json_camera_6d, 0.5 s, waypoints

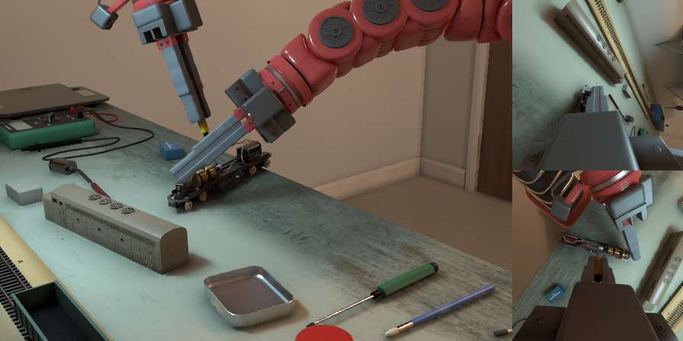R -74 -75 819, 32 93 16, -37 28 -88, 10. L -85 1 751, -76 65 -7, -63 -76 -14, 0. Camera 1140, -3 -95 -32
{"right": {"position": [-0.074, -0.075, 0.819], "rotation": [0.869, -0.227, -0.440, -0.375, 0.280, -0.884], "gripper": 0.010}, "left": {"position": [-0.085, 0.001, 0.751], "rotation": [0.139, 0.062, -0.988, -0.635, -0.761, -0.137], "gripper": 0.000}}

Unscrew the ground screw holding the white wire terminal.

{"right": {"position": [-0.075, -0.070, 0.820], "rotation": [0.869, -0.227, -0.440, -0.374, 0.281, -0.884], "gripper": 0.001}, "left": {"position": [-0.085, 0.003, 0.752], "rotation": [0.138, 0.063, -0.988, -0.639, -0.757, -0.137], "gripper": 0.000}}
